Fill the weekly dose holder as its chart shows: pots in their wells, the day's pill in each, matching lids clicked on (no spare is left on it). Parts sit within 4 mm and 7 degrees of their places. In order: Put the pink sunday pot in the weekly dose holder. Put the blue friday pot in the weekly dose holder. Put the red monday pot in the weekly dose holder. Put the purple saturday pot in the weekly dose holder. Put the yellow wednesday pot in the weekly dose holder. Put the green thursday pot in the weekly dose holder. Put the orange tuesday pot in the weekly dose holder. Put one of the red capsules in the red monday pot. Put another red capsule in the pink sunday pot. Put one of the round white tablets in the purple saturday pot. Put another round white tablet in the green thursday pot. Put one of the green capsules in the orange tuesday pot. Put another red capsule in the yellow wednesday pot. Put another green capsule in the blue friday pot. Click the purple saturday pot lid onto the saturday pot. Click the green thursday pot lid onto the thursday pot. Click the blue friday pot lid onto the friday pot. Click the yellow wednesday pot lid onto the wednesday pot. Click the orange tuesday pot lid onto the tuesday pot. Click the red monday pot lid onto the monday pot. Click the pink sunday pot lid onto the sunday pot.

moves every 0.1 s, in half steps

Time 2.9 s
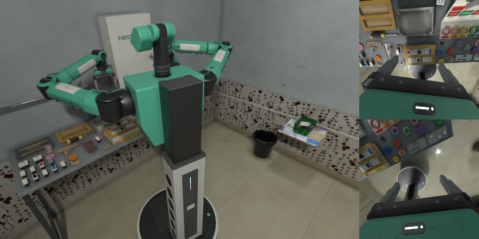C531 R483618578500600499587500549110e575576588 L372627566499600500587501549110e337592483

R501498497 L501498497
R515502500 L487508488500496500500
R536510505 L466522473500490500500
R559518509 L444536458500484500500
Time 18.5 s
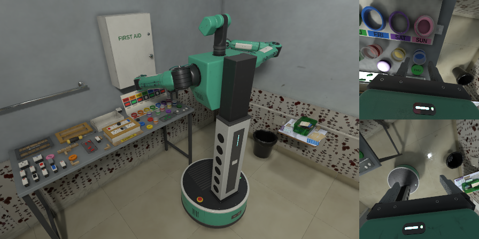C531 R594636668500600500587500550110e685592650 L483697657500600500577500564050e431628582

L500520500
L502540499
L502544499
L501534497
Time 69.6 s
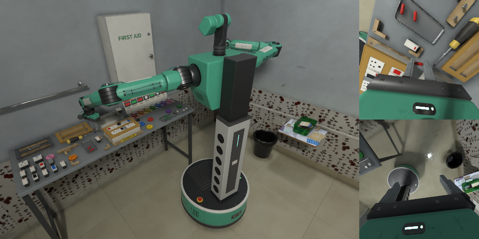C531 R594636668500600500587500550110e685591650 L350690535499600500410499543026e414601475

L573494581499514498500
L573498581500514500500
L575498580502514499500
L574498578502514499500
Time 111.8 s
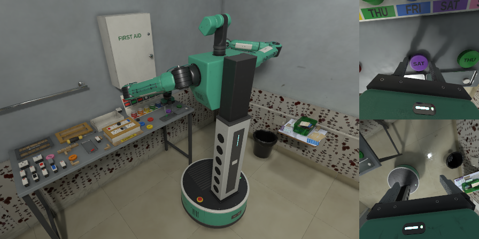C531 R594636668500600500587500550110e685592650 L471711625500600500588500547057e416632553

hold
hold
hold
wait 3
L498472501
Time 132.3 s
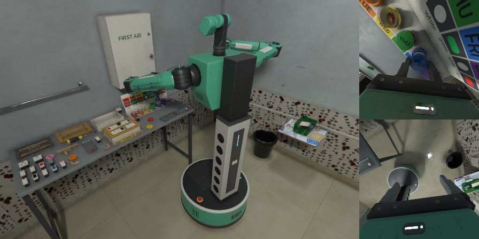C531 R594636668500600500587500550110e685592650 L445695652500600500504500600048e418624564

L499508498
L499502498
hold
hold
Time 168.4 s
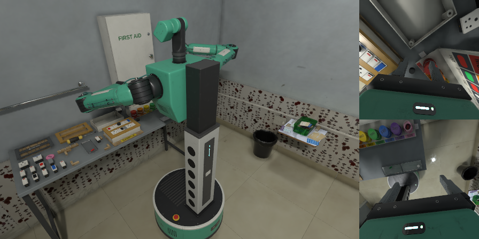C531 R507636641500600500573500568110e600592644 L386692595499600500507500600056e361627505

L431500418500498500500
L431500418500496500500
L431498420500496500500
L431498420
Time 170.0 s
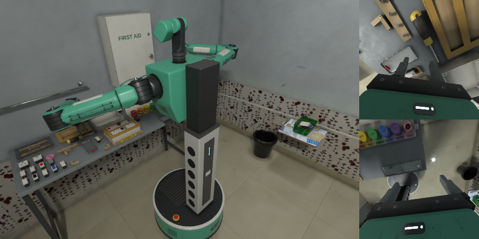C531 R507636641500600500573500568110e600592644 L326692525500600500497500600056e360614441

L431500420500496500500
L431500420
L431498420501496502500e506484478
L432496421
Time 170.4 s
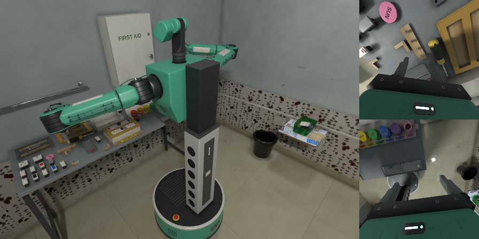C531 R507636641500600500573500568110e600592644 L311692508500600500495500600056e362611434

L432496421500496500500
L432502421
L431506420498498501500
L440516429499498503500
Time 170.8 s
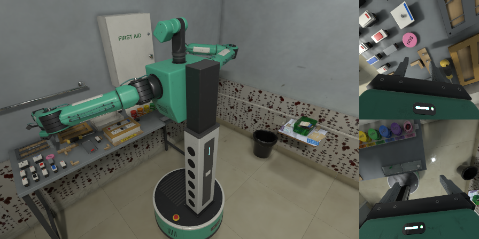C531 R507636641500600500573500568110e600592644 L296692491501600500493500600056e363610432

L452530444499496503500
L470532462
L489520483
L499506496
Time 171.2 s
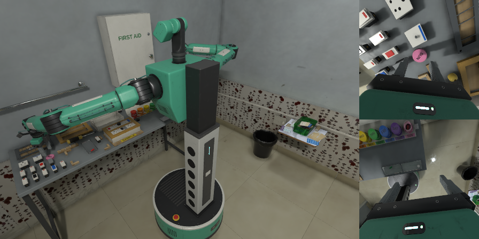C531 R507636641500600500573500568110e600592644 L289699482500600500491500600056e363613434

hold
hold
hold
hold
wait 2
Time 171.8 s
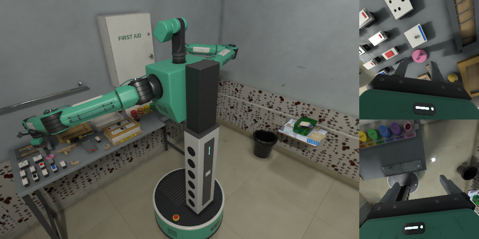C531 R507636641500600500573500568110e600592644 L289699482500600500491500600056e363613434

L504496500
hold
hold
hold
L502524499
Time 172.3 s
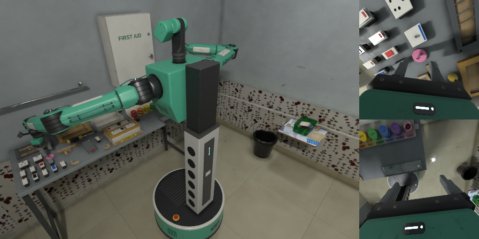C531 R507636641500600500573500568110e600592644 L289699482500600500491500600056e363613434

L503550501502500499500
L503556501
L501544502
L502524499
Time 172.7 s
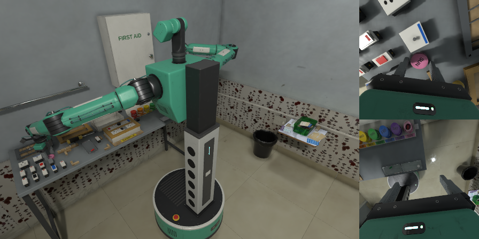C531 R507636641500600500573500568110e600592644 L289709482501600500491500600056e362617438

hold
hold
L502498499500500500482
hold
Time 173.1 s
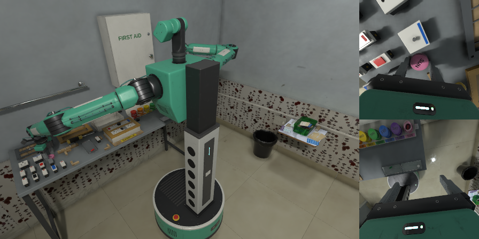C531 R507636641500600500573500568110e600592644 L289710482500600500491500600047e362618438

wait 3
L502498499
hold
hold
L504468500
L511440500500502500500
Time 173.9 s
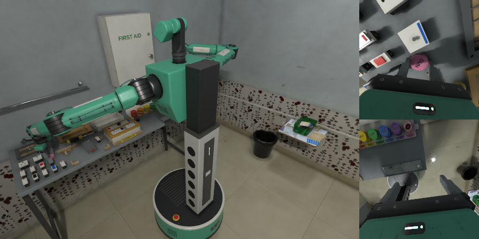C531 R507636641500600500573500568110e600592644 L289708483500600500491500600047e362617437

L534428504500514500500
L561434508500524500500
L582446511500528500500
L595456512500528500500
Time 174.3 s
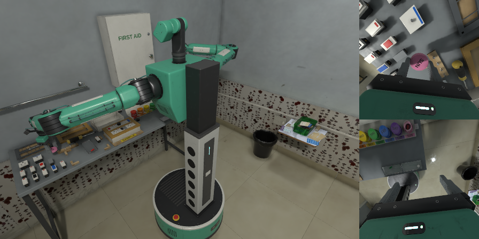C531 R507636641500600500573500568110e600592644 L300695484500600500506500600048e367609426

L602464513499528498500
L603468515501530497500
L603470515501532497500
L602470513500534500500
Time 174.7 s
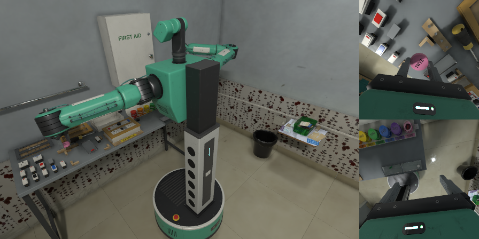C531 R507636641500600500573500568110e600592644 L322688487500600500528500596047e373602416

L604470512500534500500
L601472511499532498500
L586476511499526498500
L566482508501520497500
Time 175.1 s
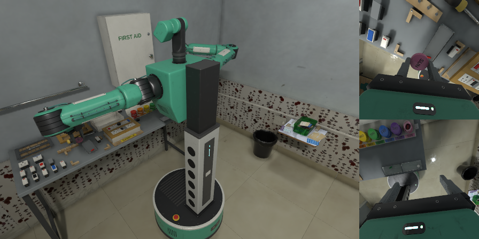C531 R507636641500600500573500568110e600592644 L342682490499600499549501587047e378598410

L536490505501512497500
L513496501
hold
hold
hold
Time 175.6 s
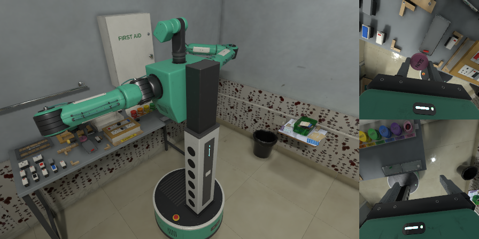C531 R507636641500600500573500568110e600592644 L347681491501600500554500584047e379597409

hold
B500498495
B500495487
B499492478
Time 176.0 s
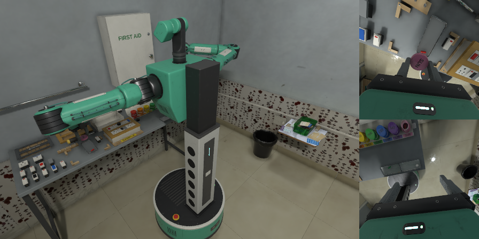C531 R511636642500600500575500566110e603592643 L347681496501600500556500583047e378597412

B499488469
B499485460
B498482451
B498480444
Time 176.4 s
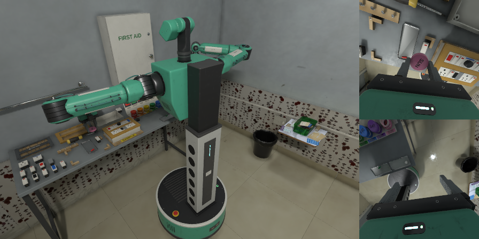C531 R535636645500600500583500556110e623592635 L353681521501600500566500575047e373597431

B498477437
B497475432
B496473427
B496472423
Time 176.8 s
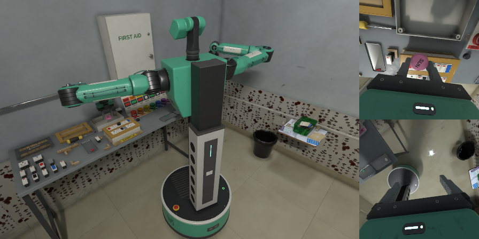C531 R573636643500600500593500537110e656592615 L369681560501600500580500560047e369597467

L504496499501500502500 B496471420
L502498499 B496470419
B497470419
B497470419
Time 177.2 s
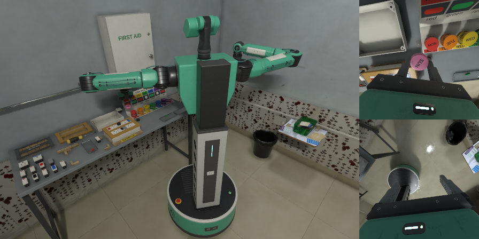C531 R615636631500600500599500513110e689592584 L397681600500600500592500538047e375597509

B496471420
B496472424
B497473427
B497475432
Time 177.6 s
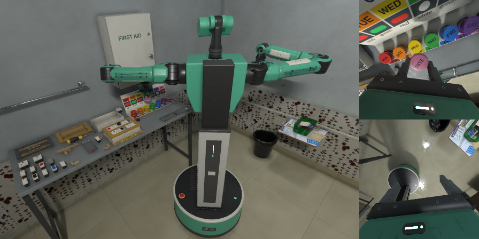C531 R651636610500600500600500491110e713592547 L432681630500600500599500516047e389597547

B497478439
B498480446
B499483452
B499486461
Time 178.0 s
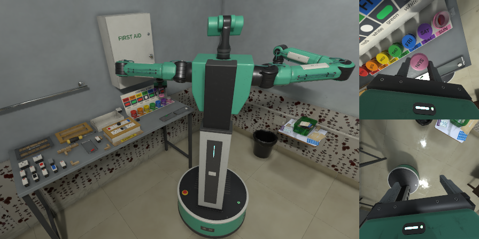C531 R672636591500600500597500475110e724592518 L459681645500600500600500501047e405597572

B499489470
B499492479
B499496488
hold
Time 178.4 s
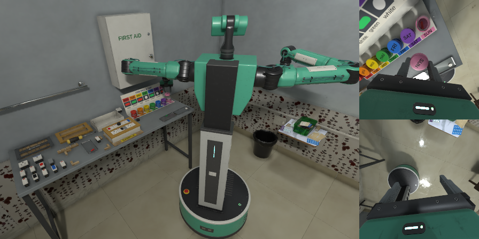C531 R679636584500600500595500470110e727592505 L469681649500600500600500495047e413597581

hold
L497500499
hold
hold
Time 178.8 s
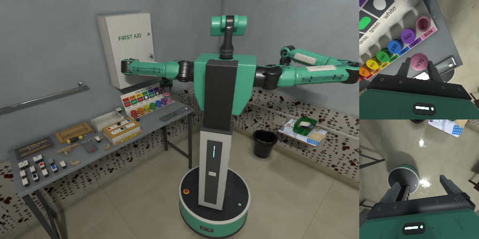C531 R679636584500600500595500470110e727592505 L468681650500600500600500495047e413597581

L503504529500494500500
L503512561500486500500
L504526587500480500500
L503536594502478499500
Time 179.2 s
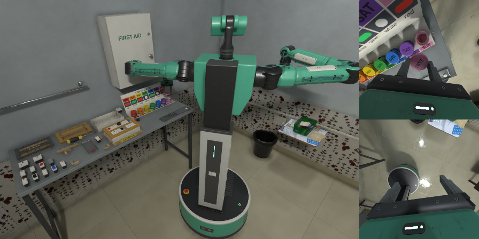C531 R679636584500600500595500470110e727592505 L469686664500600499600500507047e416602589

L502542577503484501500
L503542551503490501500
L501526523
hold
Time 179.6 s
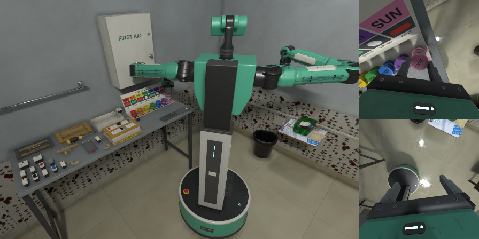C531 R679636584500600500595500470110e727592505 L469693674500600500599500513047e421609599

hold
hold
L501510497
L500520500
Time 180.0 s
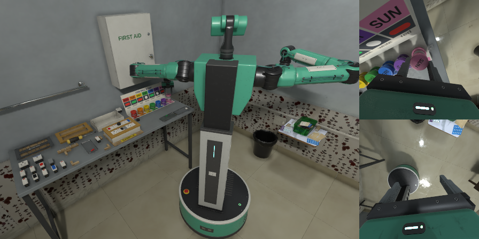C531 R679636584500600500595500470110e727592505 L469694673500600500599500513047e421609599

L500516500
L499506498
hold
L499500498
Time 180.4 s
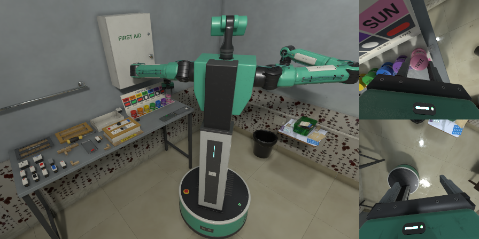C531 R679636584500600500595500470110e727592505 L469696673500600500599500513047e422610599

hold
hold
L501504497
L502510495
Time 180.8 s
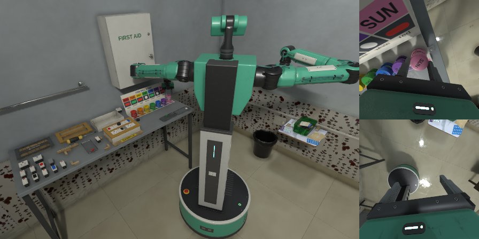C531 R679636584500600500595500470110e727592505 L469697673500600500599500513047e422610599

L500514496
L499516498
L499516498
L501516497
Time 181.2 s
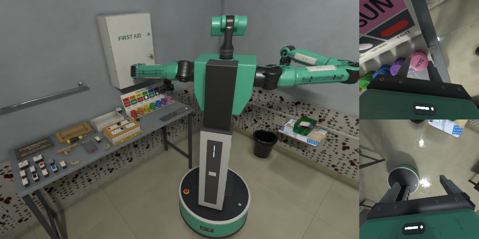C531 R679636584500600500595500470110e727592505 L469701673500600500599500513047e422611600

L501516497
L501522497
L499522498
L499520498
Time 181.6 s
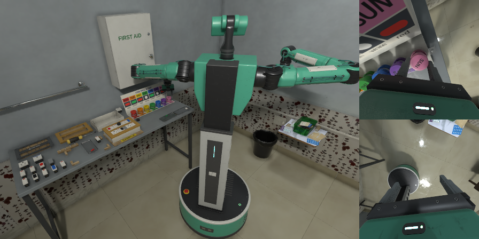C531 R679636584500600500595500470110e727592505 L469701673500600501599500513047e423612600

L499506498
L499490498
L499486498
hold
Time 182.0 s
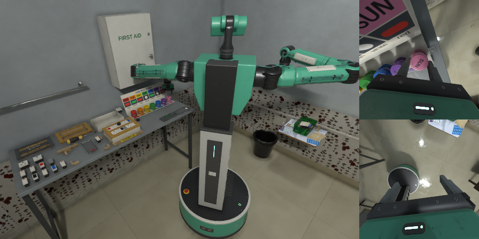C531 R678636585500600500595500470110e727592505 L469700673500600500599500513047e422611600

L501492497
hold
hold
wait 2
L501504497
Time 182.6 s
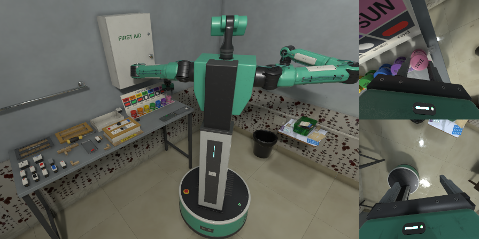C531 R679636584500600500595500470110e727592505 L469699673500600500599500513047e422611600

L501508497500500500510
L499506498500500500509
L499502498
hold
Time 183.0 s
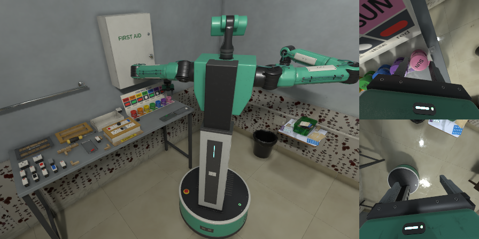C531 R679636584500600500595500470110e727592505 L469701673500600500599500513056e422612600

L501494497
L504474494
L508450488
L520432475
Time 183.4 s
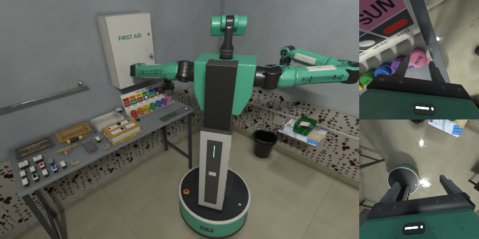C531 R678636584500600500595500470110e727592505 L470696672500600500599500513056e421610599

L532426461
L543432451
L551442443498500501534
L553450438
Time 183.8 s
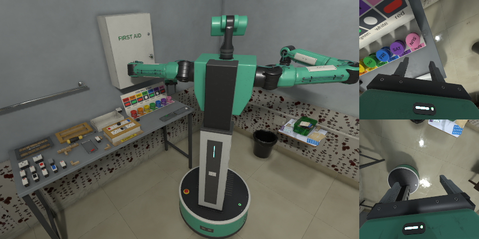C531 R679636584500600500595500470110e727592505 L479681663500600500599500513066e419606595

L553456438
L546464447
L534472461
L517486478
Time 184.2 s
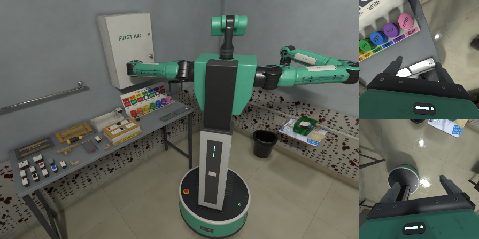C531 R679636584500600500595500470110e727592505 L489674652499600500599501513090e418604593

L505496491
hold
hold
hold
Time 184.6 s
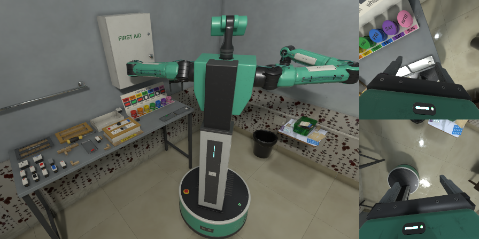C531 R679636584500600500595500470110e727592505 L489673651500600500599500513090e418604593

hold
hold
hold
hold
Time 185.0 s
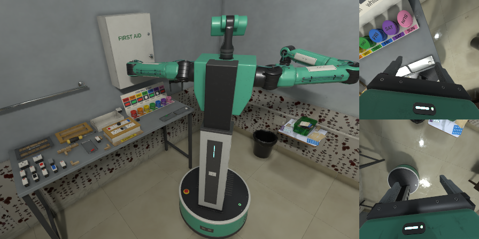C531 R679636584500600500595500470110e727592505 L489673651500600500599500513090e418604593

done
